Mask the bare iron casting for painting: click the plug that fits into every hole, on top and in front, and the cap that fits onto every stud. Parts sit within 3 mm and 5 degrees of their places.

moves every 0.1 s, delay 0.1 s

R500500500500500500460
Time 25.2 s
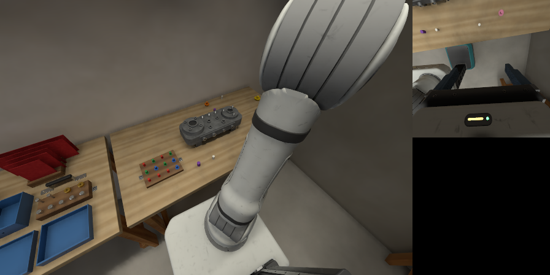C549 R580591369500600501589499545110e528515293 E474549

R495500499500500500460
R487500499500500500460
R474502497500500500460
R461506496500499500460
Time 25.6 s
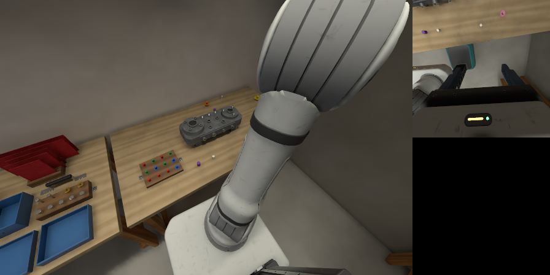C549 R576591369500600501589499545090e527515292 E474549

R452510495500499500460
R448513494500499500460
R447517494500500500460
R447518494500500501468
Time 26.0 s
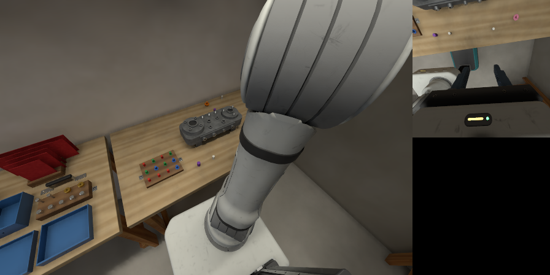C549 R556596366501600501589499546054e520514284 E474549

R447519495500499501500
R447519495
R447520495
R448520495
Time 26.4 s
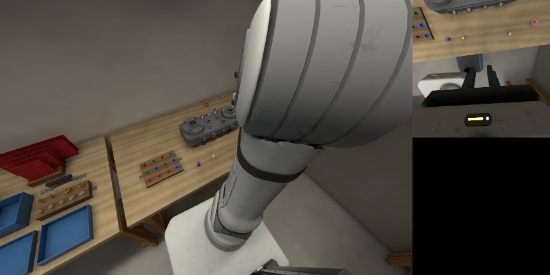C549 R533604364501600501589499546026e517513277 E474549

R448521495500499501500
R448521495
R448521495
R448522495500499501500
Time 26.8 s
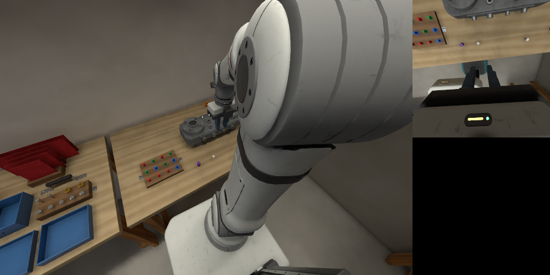C549 R511613361501600501588499547026e517513277 E474549

R448522495
R448522495
R448522495500499500500
R449523495
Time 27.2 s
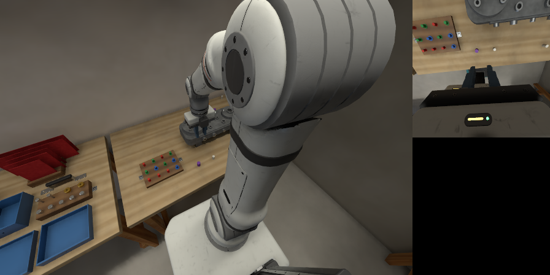C549 R488622358501600501588499548026e516514283 E474549

R448523496
R448523496
R448524496500499501500
R449524496
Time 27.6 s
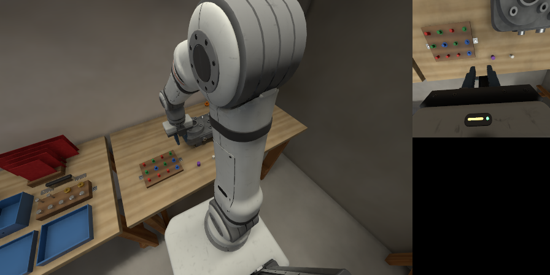C549 R467632356501600501587499549026e508515293 E474549

R449524495
R448524495
R448525496500499501500
R449526496
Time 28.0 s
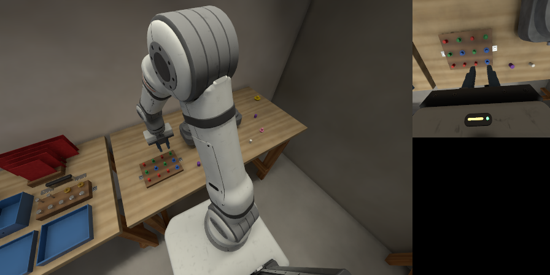C549 R445642353501600500587499550026e494519303 E474549

R450527496
R451529496500499501500
R455530497
R463530498
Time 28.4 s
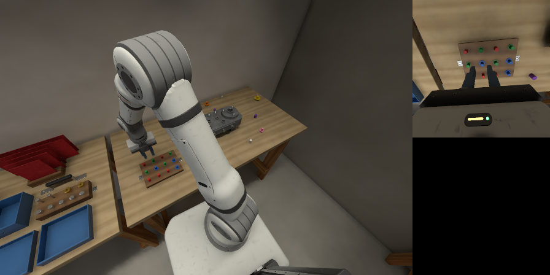C549 R424654351501600500586499551026e477528310 E474549

R474526499
R486519499
R495510500
R499504500
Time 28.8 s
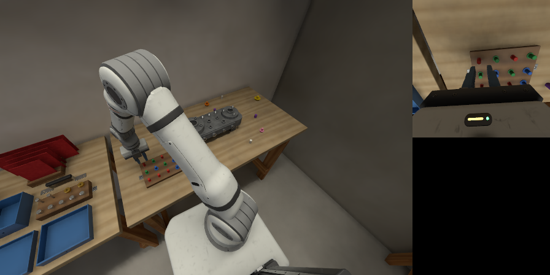C549 R415664350501600500586499551026e466536314 E474549

hold
hold
R500500500
R498504500
R496510501
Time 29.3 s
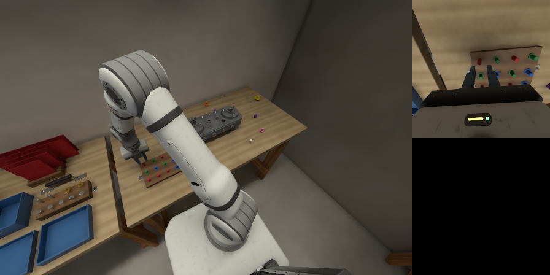C549 R414665350500600500586500551026e465536315 E474549

R496518501499499500500
R497522501
R498519501
R499514500
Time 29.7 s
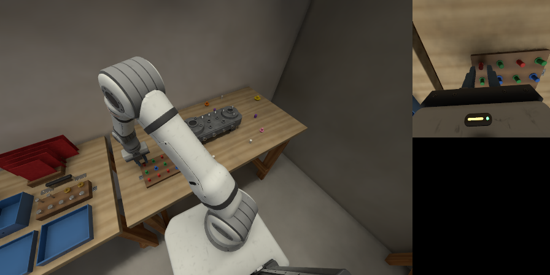C549 R413671350500600499586500552026e461540317 E474549

R500508500
hold
hold
hold
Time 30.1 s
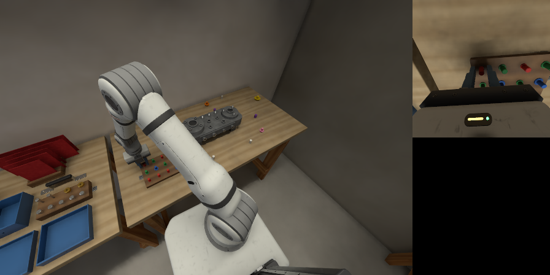C549 R413675351500600499586500552026e459543319 E474549

hold
R500499500500500500474
hold
hold
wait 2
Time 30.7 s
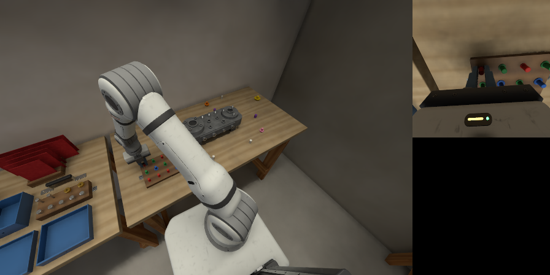C549 R413675351500600500586500552012e459543319 E474549

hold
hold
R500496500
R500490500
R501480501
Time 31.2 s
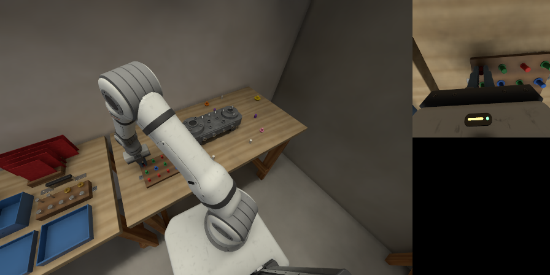C549 R413675351500600499586500552010e460542318 E474549

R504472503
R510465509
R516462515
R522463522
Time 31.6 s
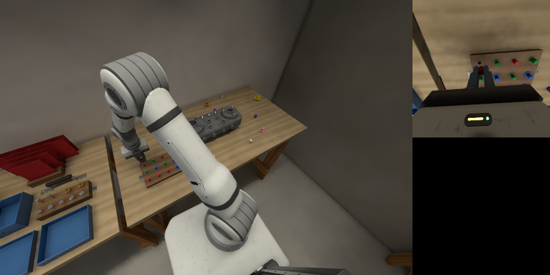C549 R415664352500600500586500552011e466536316 E474549

R527466528
R531471531
R533474533
R534477534
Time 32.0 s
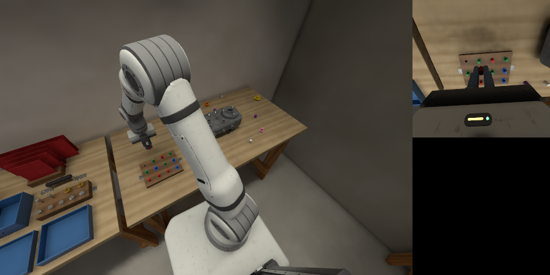C549 R426649364500600499586501552010e478530316 E474549

R535478534
R535481535
R535482536
R536484536501501500500
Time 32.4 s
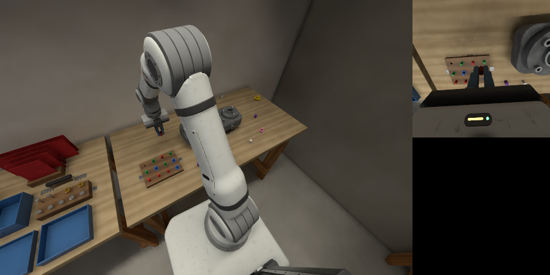C549 R440639379500600499586501552010e487527318 E474549

R537485536
R537489536
R536493536
R531501532
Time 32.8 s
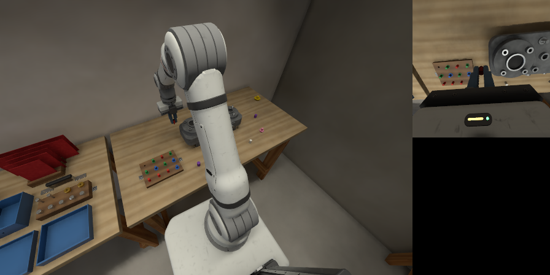C549 R456633395499600500586501551010e494527323 E474549

R525507525
R516510515
R507509507
R502505502
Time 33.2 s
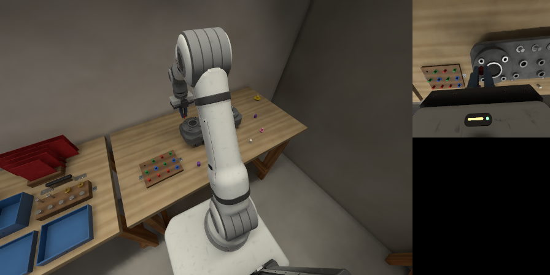C549 R467635405500600500586500551010e497531330 E474549

R500501501500500500500
hold
hold
R497501499
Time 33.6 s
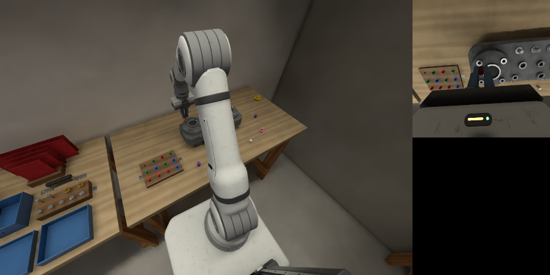C549 R467637406500600500586500551010e497531331 E474549

R495502499
R496504499
R499505500
R501507500
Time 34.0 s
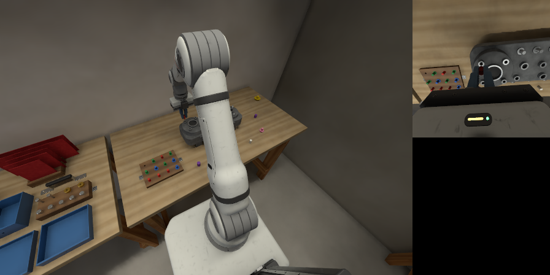C549 R466638406500600500586500551010e496532331 E474549

R501509500
R500510500
R500509500
R500510499
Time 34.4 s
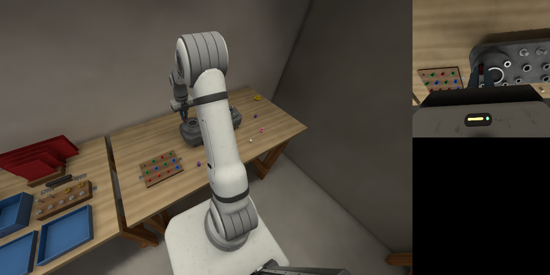C549 R466641406500600500586500551010e495533333 E474549

R500511499
R500511500
R500515500
R500515500
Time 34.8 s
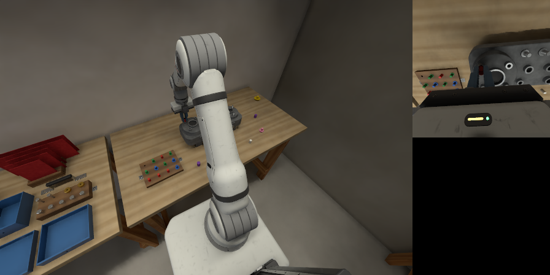C549 R466644407500600501586500551010e495534335 E474549

R500513499
R500506499
R500498499
R500497499
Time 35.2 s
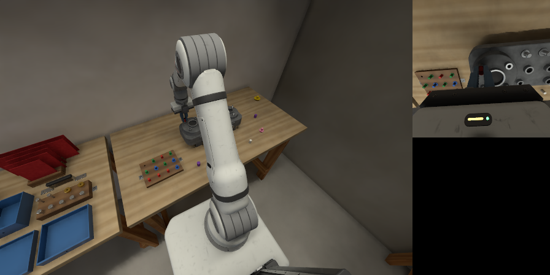C549 R466644406500600501586500551011e495534334 E474549

R500496499
hold
hold
R500496499499500500522
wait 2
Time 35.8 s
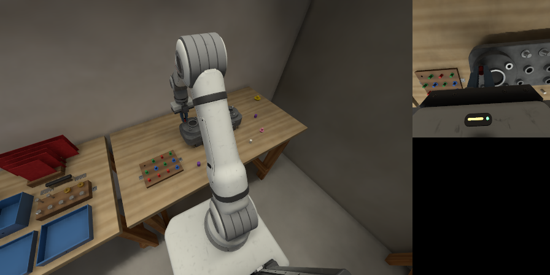C549 R466644406500600500586500551011e495533333 E474549

hold
hold
hold
R501498500
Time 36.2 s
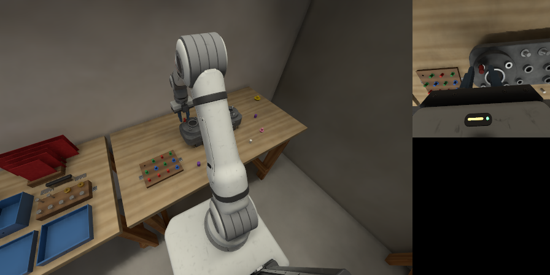C549 R466643406500600500586500551033e495533333 E474549

R501493500
R502487500
R504480499
R513478498
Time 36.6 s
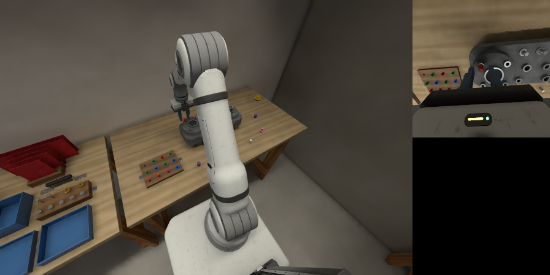C549 R466640406500600500586500551033e496532332 E474549

R526481497
R538489496
R548498494
R552505494
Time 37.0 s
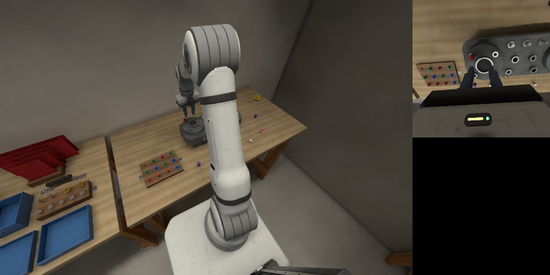C549 R476632405500600500586500551033e502528328 E474549

R553508494
R552510494
R552511494
R552512494
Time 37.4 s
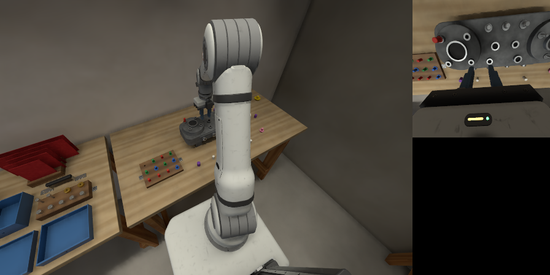C549 R499635403499600500586501551033e511526326 E474549

R551514494
R551515494
R550516494
R550517495
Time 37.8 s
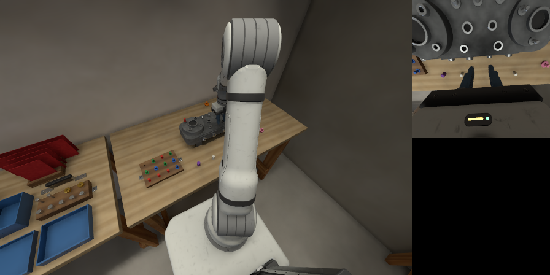C549 R521641401499600500586501551033e519526327 E474549

R550519494
R549521495
R548522495
R546524495
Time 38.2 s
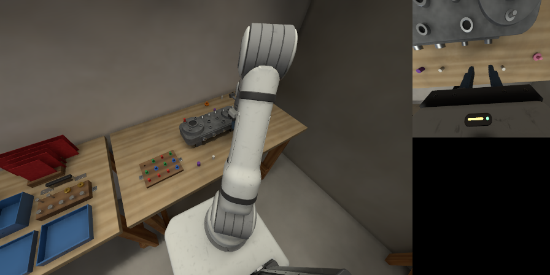C549 R542649399500600500586500551033e528529330 E474549

R544528495
R538531495500500500500
R529533497
R519529498
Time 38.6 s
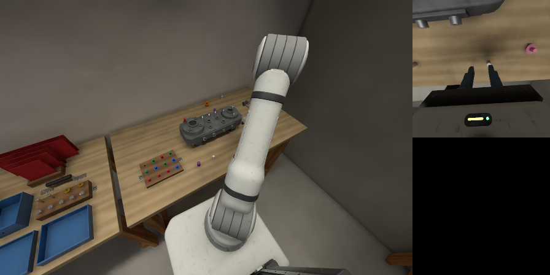C549 R561661397499600500586501551033e539535336 E474549

R509521499
R503512499
hold
hold
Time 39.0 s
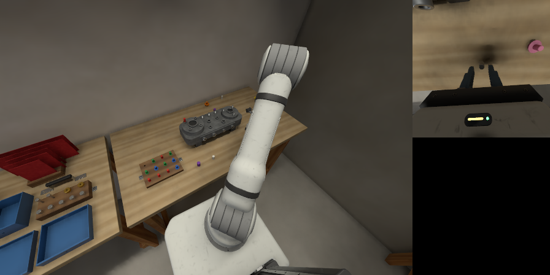C549 R566671396500600500586501551033e544541341 E474549

hold
hold
R500506500500500500492
R500512500
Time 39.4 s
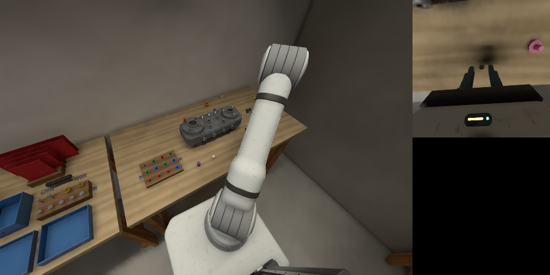C549 R566671396500600500586500551033e544541341 E474549

R501515500
R501513500
R500508500
hold
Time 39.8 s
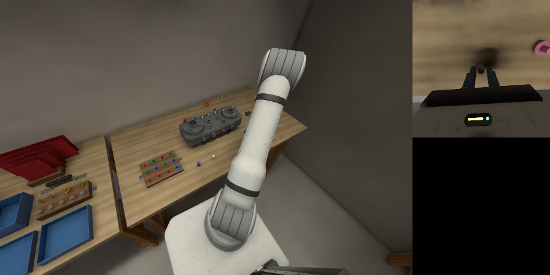C549 R567677396500600500586500551025e545544344 E474549

R500500500
hold
R500500500500500500497
R500500500500500500496
hold
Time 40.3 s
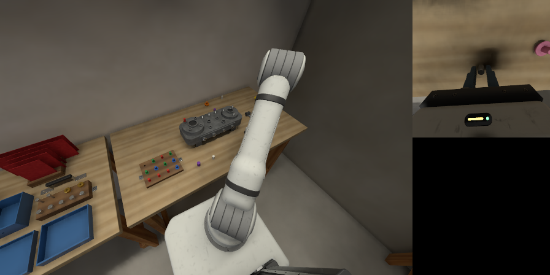C549 R567677396500600500586500551021e545544344 E474549

R500499499500500500497
hold
R500500500500500500497
hold
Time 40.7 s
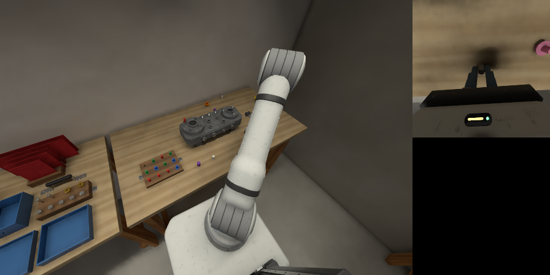C549 R567677396500600500586500551015e545544344 E474549

R500500500500500500497
hold
hold
R500499500500500500496
R500494501500500500509
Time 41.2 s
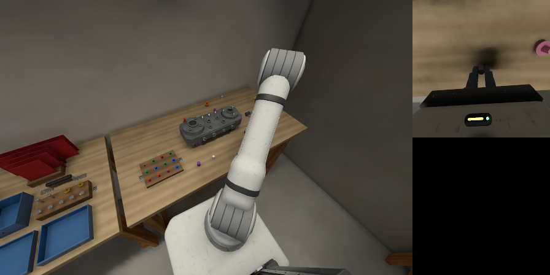C549 R567677396500600500586500551014e545544344 E474549

R498486503
R493474508
R488463514
R482457522
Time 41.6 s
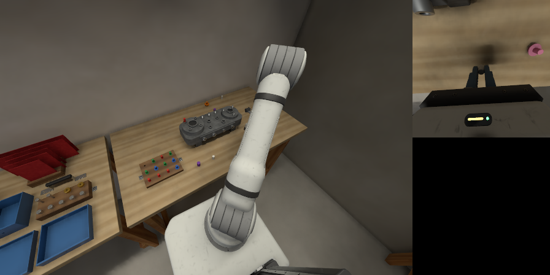C549 R564669398500600500586500551014e543541342 E474549

R478456528
R475458531500500500500
R473461533
R472463534
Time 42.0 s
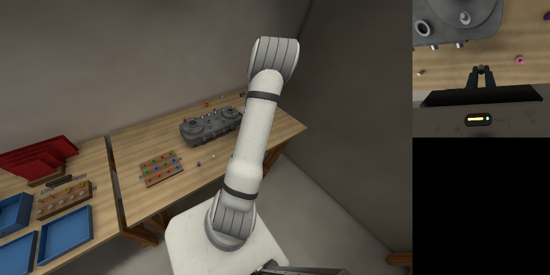C549 R555651410500600500586500551014e536536339 E474549

R472467535
R474478533
R478490528
R485500518
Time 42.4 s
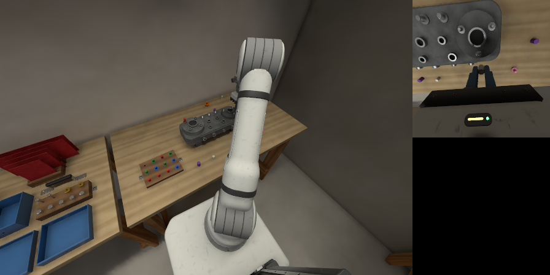C549 R543639424500600500586500551014e529537342 E474549

R492505509
R498504503
hold
hold
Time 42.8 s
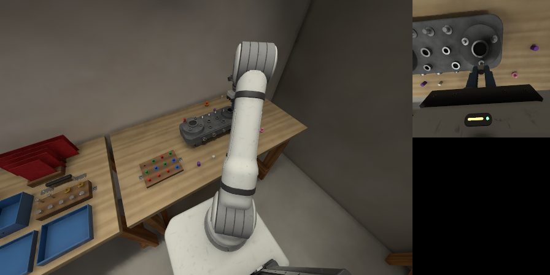C549 R540640428500600500586500551014e528540345 E474549

hold
R500503500
R500506500
R500508499
R500507499
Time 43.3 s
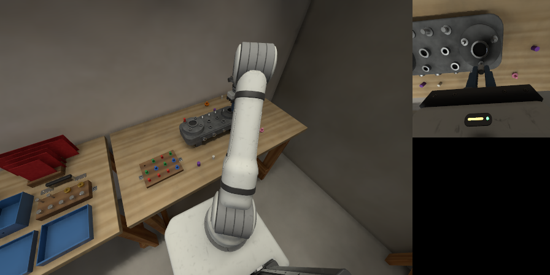C549 R540642428500600500586500551014e528541346 E474549

R501507500
R500507501
R500504500
hold
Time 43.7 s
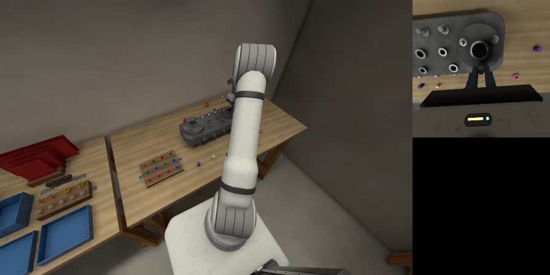C549 R540645428500600500586500551015e528542347 E474549

hold
hold
R500501500500500500490
R500502500
R500504500
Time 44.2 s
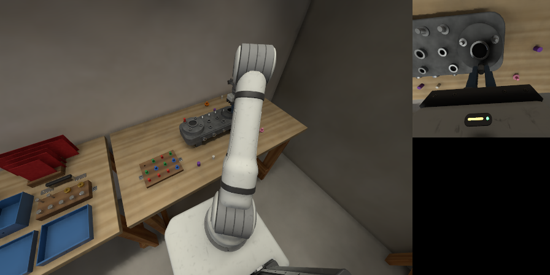C549 R540645428500600500586500551014e528542347 E474549

R500506500
R500507500
R500508500
R500511500
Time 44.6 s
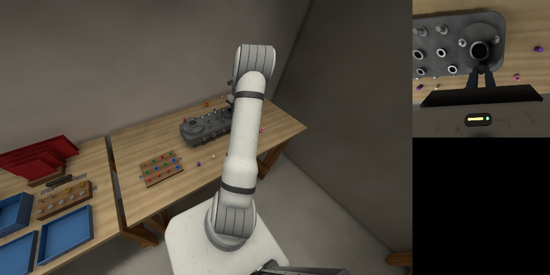C549 R540647428500600500586500551014e528542348 E474549

R500513500
R500514500
R500513500
R500506500
R500499500
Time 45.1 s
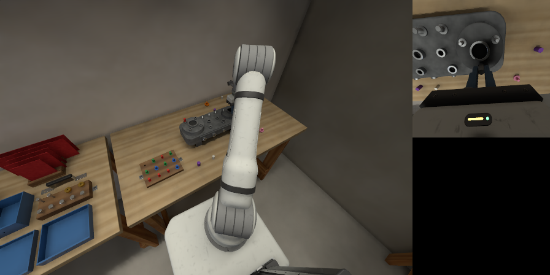C549 R540647429500600501586500551014e528542349 E474549

R500498500
R500497500
hold
hold
R500497500500500500512
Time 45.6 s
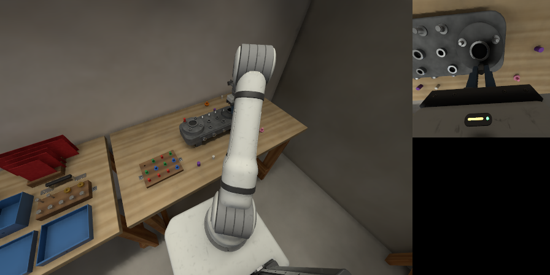C549 R540647427500600500586500551014e528542347 E474549

hold
hold
hold
R500498500
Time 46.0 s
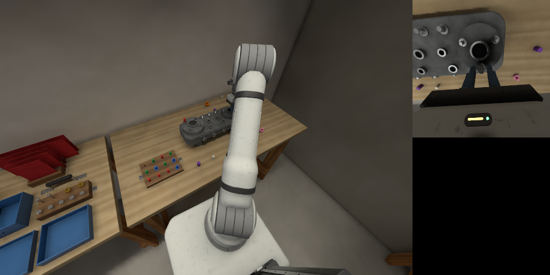C549 R540646428500600500586500551026e528542347 E474549

R500493500
R497484498
R493474494498500499500
R484468488497500498500
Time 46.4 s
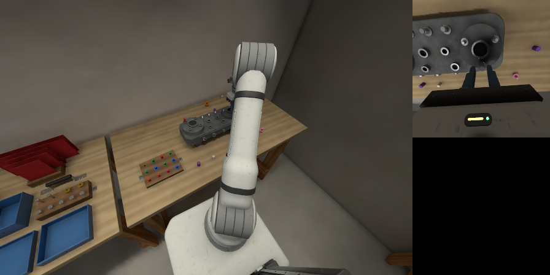C549 R539641427500600500586500551026e528541346 E474549

R474469481495500497500
R465476474494500496500
R458485469494500496500
R454492467494500497500
